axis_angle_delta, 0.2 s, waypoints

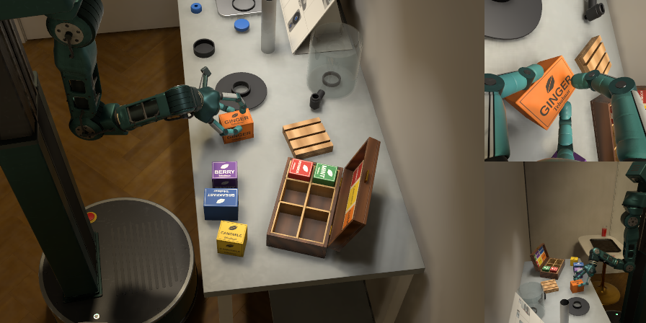R 437 15 882, 78 6 -62, 38 -84 39, 46, tips 0 -39 152, 15 9 148, -32 19 152. Base. Camera 234 -1182 2253, 11 60 -79, 98 -19 -1

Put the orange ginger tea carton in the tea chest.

position: -0.4 -1.0 1.7; rotation: -0.07 0.00 -1.00 3.6; gripper: 3.1; thumb: 0.0 1.2 -0.3; index: 0.0 -0.1 -0.1; middle: 1.4 -0.8 -0.4
base: 0.0 0.0 0.0
